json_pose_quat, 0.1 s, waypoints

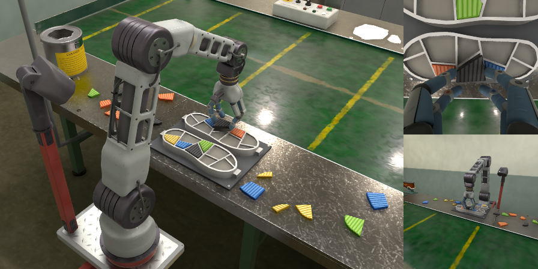R 776 -21 59, -1 0 -100, -5 100 0, 49, tips 19 -32 146, 18 33 147, -18 24 145, -18 -24 145. Camera -169 -614 879, 63 46 -62, 60 -80 2
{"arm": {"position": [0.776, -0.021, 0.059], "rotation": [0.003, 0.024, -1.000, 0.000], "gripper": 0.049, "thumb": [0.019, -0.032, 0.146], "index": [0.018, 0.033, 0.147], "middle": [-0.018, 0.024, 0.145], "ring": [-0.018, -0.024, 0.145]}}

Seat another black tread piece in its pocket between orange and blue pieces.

{"arm": {"position": [0.775, -0.021, 0.055], "rotation": [0.002, 0.030, -1.000, 0.001], "gripper": 0.034, "thumb": [0.019, -0.027, 0.145], "index": [0.018, 0.024, 0.145]}}
